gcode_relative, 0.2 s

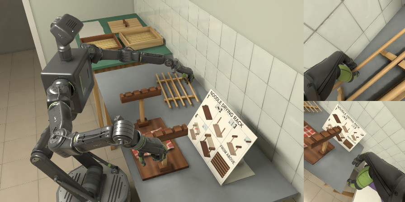R 500 -519 331, -1 -1 -100, 86 52 -1, 50, tips 15 14 124, 23 79 125, 6 79 125, -10 40 66, -21 39 59. L 658 483 51, 17 4 -98, -98 -11 -18, 2, tips 16 -36 125, 21 -54 126, 4 -53 125, -13 -49 122, -27 -50 110. Base. Camera 598 -1285 1166, -9 81 -59, 100 9 -3

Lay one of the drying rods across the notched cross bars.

T1 G91 G1 X0.0 Y0.0 Z0.0 A0.0 B0.0 C0.0 S50.6
T2 G91 G1 X-1.6 Y-3.3 Z4.1 A0.0 B0.0 C0.0 S0.0
